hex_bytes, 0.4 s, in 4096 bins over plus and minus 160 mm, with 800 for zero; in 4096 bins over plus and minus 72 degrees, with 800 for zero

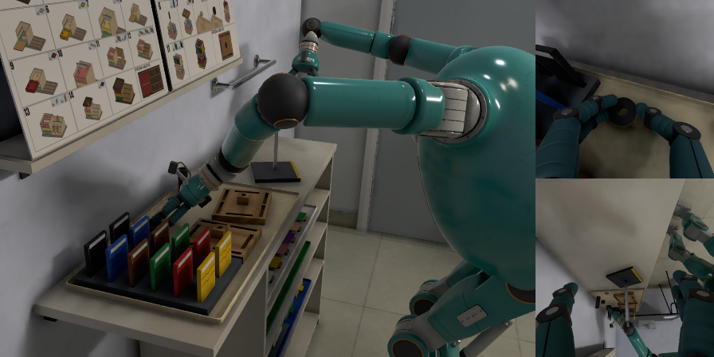R 115 437 1672, -16 82 -54, 95 -1 -30, 126, tips 0 -75 146, 12 74 147, -12 74 147. L -237 584 1075, -75 64 -15, -6 16 99, 28, tips 0 23 144, 12 -18 144, -12 -27 147. Base. Camera 611, 1 40 92, 100 -3 0

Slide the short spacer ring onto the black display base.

8008008008008008000008008008008008008008008008008FB8E26787CF7FF80DE6080084D8258007D18138007D380E800800800
